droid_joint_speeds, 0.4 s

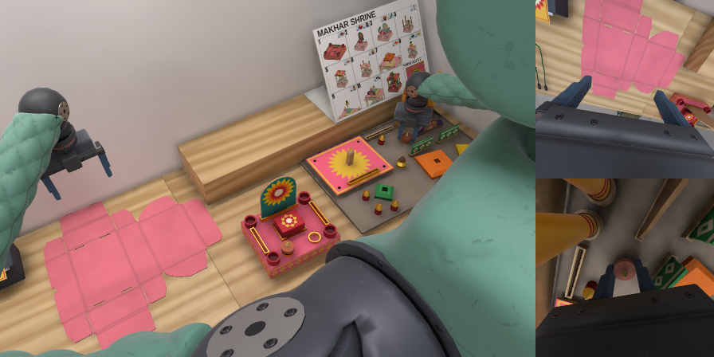R joints 21 60 -41 77 65 -69 62, 673 -676 30, 0 0 -100, -82 -58 0, 34. L joints 50 44 -51 97 63 -101 40, 809 301 318, 0 0 -100, 0 -100 0, 110. Torso joints 945. Base. Camera 7 294 1043, 57 -35 -74, -56 -83 -4

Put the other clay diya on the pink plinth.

[-0.01, 0.09, 0.04, 0.15, 0.04, -0.08, 0.06, 0.78, 0.00, 0.00, 0.00, 0.00, 0.00, 0.00, 0.00, 0.00, 0.000, 0.000, 0.000, 0.000]
